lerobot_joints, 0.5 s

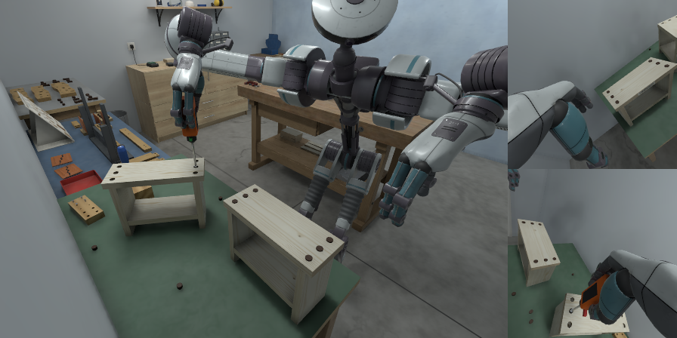R joints 132 67 -78 125 87 -76 32, 618 -220 376, 2 -2 -100, 89 46 1, 36, tips 9 31 151, 30 84 153, 7 91 154. L joints 126 84 -74 131 86 -75 34, 564 340 335, 0 -1 -100, -97 25 0, 100, tips 21 3 153, 30 -118 155, 6 -118 154. Torso joints 420. Base. Camera 1047 360 646, -65 -54 -53, -64 77 0
{"right_j1.pos": 132.1, "right_j2.pos": 66.9, "right_j3.pos": -78.1, "right_j4.pos": 124.6, "right_j5.pos": 87.2, "right_j6.pos": -75.8, "right_j7.pos": 32.5, "right_grip.pos": 30, "right_thumb_x.pos": 9.1, "right_thumb_y.pos": 31.2, "right_thumb_z.pos": 151.4, "right_index_x.pos": 29.9, "right_index_y.pos": 84.1, "right_index_z.pos": 153.4, "right_middle_x.pos": 7.0, "right_middle_y.pos": 91.0, "right_middle_z.pos": 154.3, "left_j1.pos": 125.8, "left_j2.pos": 84.4, "left_j3.pos": -74.3, "left_j4.pos": 130.7, "left_j5.pos": 85.8, "left_j6.pos": -75.4, "left_j7.pos": 34.0, "left_grip.pos": 84, "left_thumb_x.pos": 21.4, "left_thumb_y.pos": 2.5, "left_thumb_z.pos": 153.0, "left_index_x.pos": 29.6, "left_index_y.pos": -118.2, "left_index_z.pos": 154.7, "left_middle_x.pos": 5.7, "left_middle_y.pos": -118.3, "left_middle_z.pos": 154.3, "t1.pos": 419.9, "forward.pos": 0.0, "left.pos": 0.0, "turn_left.pos": 0.0}

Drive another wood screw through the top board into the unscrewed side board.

{"right_j1.pos": 131.6, "right_j2.pos": 67.0, "right_j3.pos": -78.4, "right_j4.pos": 124.7, "right_j5.pos": 86.7, "right_j6.pos": -75.5, "right_j7.pos": 32.7, "right_grip.pos": 18, "right_thumb_x.pos": 16.8, "right_thumb_y.pos": 52.3, "right_thumb_z.pos": 147.4, "right_index_x.pos": 30.1, "right_index_y.pos": 74.0, "right_index_z.pos": 151.2, "right_middle_x.pos": 7.1, "right_middle_y.pos": 80.7, "right_middle_z.pos": 151.8, "left_j1.pos": 125.8, "left_j2.pos": 84.2, "left_j3.pos": -74.3, "left_j4.pos": 130.6, "left_j5.pos": 85.8, "left_j6.pos": -75.4, "left_j7.pos": 34.1, "left_grip.pos": 84, "left_thumb_x.pos": 21.2, "left_thumb_y.pos": 2.4, "left_thumb_z.pos": 153.1, "left_index_x.pos": 29.6, "left_index_y.pos": -118.1, "left_index_z.pos": 154.7, "left_middle_x.pos": 5.7, "left_middle_y.pos": -118.1, "left_middle_z.pos": 154.3, "t1.pos": 419.6, "forward.pos": 0.1, "left.pos": 0.1, "turn_left.pos": 0.0}
